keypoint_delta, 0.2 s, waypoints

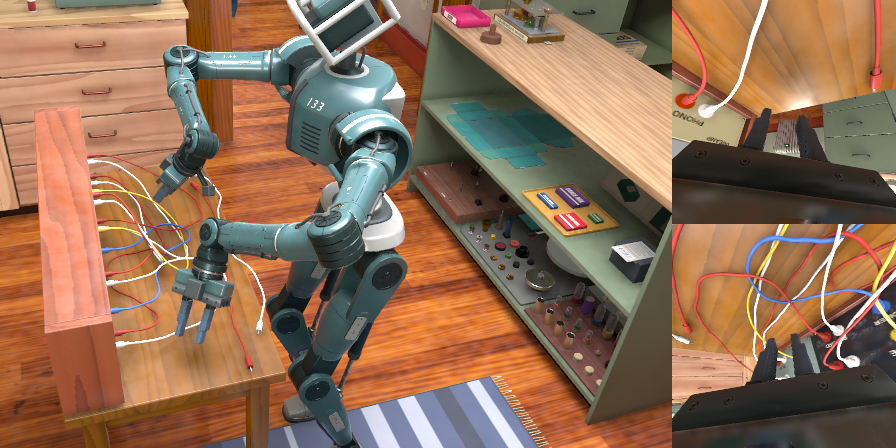R -357 989 1460, -53 82 20, -36 0 -93, 20. L -220 1033 1033, -22 82 -53, 92 -1 -40, 36. Base. Camera 1979, 4 58 81, 100 -7 0

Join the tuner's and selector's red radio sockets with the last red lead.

R506509539514500516503500521 L514502505529499503523499482 B500500500
